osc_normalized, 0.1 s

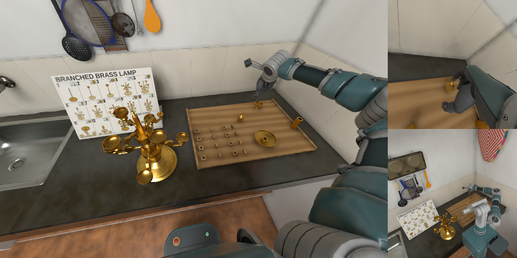R 647 -450 135, 1 3 -100, 77 -64 -1, 42, tips 15 7 124, 15 85 126, 6 44 74, -10 40 66, -21 39 59. Base. Head -10 50. Camera 129 -19 543, 63 -11 -77, -18 -98 0

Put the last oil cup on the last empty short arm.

[0.025, -0.084, -0.077, -0.017, 0.010, -0.001, 0.12, 0.000, 0.000, 0.000, 0.000, 0.000, 0.000, 0.000, 0.000, 0.000, 0.000, 0.000, 0.000, 0.000, 0.000, 0.000, 0.000, 0.000, 0.000, 0.000, 0.000]
